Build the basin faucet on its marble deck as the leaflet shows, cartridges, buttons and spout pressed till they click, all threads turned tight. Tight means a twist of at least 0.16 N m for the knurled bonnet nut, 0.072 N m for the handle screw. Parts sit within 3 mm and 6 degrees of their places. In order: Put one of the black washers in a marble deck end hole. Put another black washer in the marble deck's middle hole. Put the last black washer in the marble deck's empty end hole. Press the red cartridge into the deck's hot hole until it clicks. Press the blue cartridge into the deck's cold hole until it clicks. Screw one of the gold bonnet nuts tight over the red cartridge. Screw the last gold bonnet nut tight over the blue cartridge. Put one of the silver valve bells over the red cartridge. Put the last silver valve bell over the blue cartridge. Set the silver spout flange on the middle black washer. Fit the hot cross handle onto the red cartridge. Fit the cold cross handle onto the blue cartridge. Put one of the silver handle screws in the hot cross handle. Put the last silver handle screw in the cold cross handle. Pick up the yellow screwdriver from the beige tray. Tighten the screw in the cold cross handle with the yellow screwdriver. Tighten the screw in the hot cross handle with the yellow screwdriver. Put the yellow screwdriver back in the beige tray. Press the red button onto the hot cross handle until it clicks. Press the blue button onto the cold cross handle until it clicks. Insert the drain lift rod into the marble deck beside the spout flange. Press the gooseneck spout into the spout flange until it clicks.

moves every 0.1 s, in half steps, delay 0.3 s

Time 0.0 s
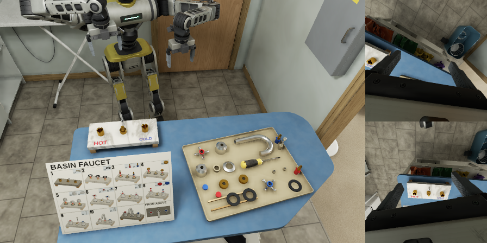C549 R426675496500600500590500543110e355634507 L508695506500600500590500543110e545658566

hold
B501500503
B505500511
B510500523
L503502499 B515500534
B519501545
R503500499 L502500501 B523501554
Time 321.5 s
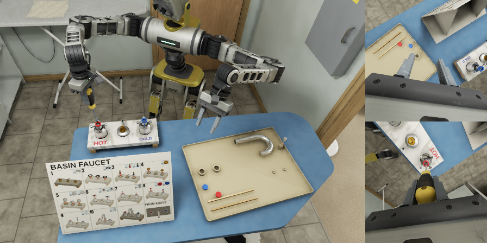C549 R418689433500600500482500402031e400650501 L530687399472588461419500558050e601666460

R501500498500394500500
R501498498500392500500
R503500499500392500500
R503502499500400500500
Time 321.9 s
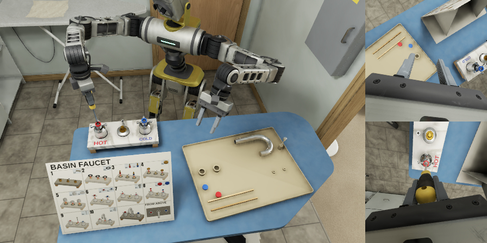C549 R418689433500600500558500419031e401651501 L530688399472588461419500558050e601666460

R502506501500438500500
R502510501
R500512500500512500500
R498512499500530500500
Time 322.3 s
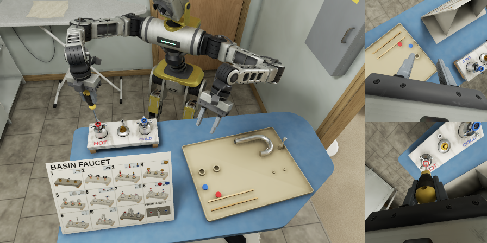C549 R418690432500600500598500479031e401653500 L530688399472588461419500558050e601666460

R500510500500524500500
hold
hold
hold
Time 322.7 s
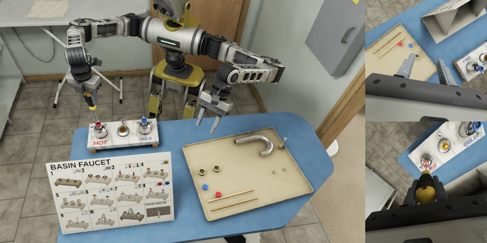C549 R418691432500600500596500471031e400653500 L530687400472588461419500558050e601666460

R498508499503544499500
R498508499501586498500
R497508501500602500500
R497508501500604500500e498492506
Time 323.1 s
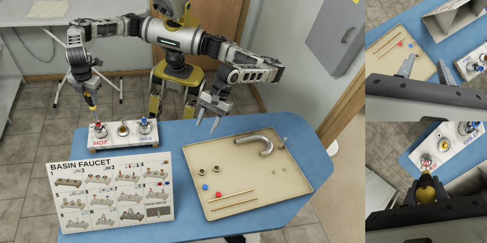C549 R418691432500600500594500465031e400653500 L530688400472588461419500558050e601666460

R497508501501606498500e498490506
R499508502501606498500
R499508502500604500500
R499508502500604500500
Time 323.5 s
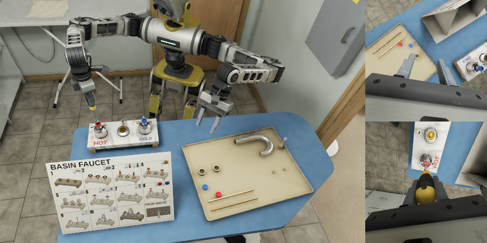C549 R418691433500600500545500411031e400652501 L531688400472588461419500558050e601666460

R499508502501606498500
R500508500501606498500
R502508501500606500500
R502508501500606500500
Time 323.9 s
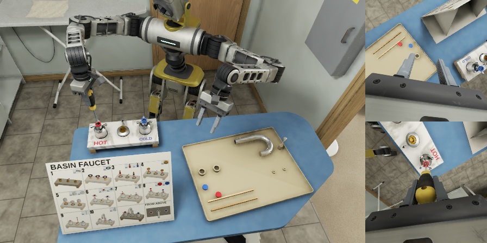C549 R418691433500600500469500405031e400651502 L531687400472588461419500558050e601666460

R502508501501604498500e501490504
R500508500501604498500
R503508499500606500500
R503508499500606500500
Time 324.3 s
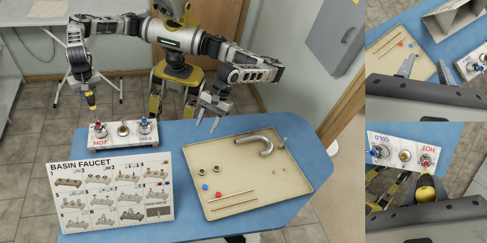C549 R418691434500600499411500454031e400649502 L531687400472588461419500558050e601666460

R503508499500604500500
R501508498501604498500
R501508498501606498500
R501508496500606500500e506488500
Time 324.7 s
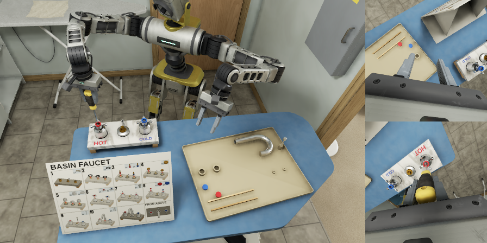C549 R418691434500600499404500530031e400647503 L531687400472588461419500558050e601666460

R501508496500604500500e508486501
R501508496500604500500
R499508497500606500500
R499508497500598500500
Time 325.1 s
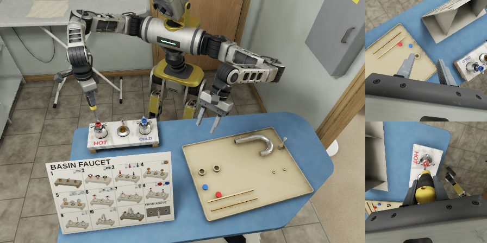C549 R419691433500600499453500588031e402645503 L530687400472588461419500558050e601665460

R499508497500562500500
R499508497500524500500
R498498499
R498488499500494500500
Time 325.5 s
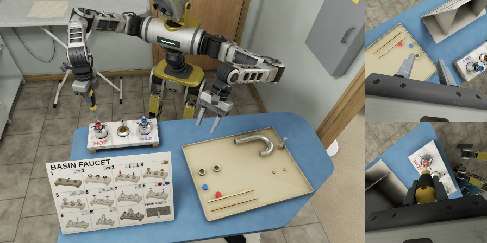C549 R419691433499600499522501598031e403643503 L531687400472588461419500558050e601666460

R500486500500456500500
R501492503500416500500
R499500502500398500500
R499500502500394500500
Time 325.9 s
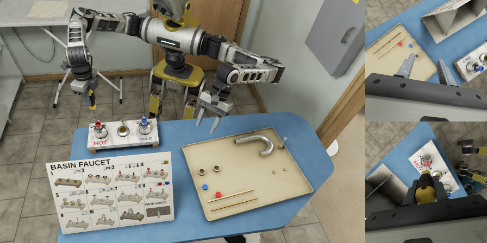C549 R419690433499600500521500598031e404642503 L530688399472588461419500558050e601666460

R499500502500392500500
R499500502500392500500
R497500501500394500500e496506499
R497500501500394500500
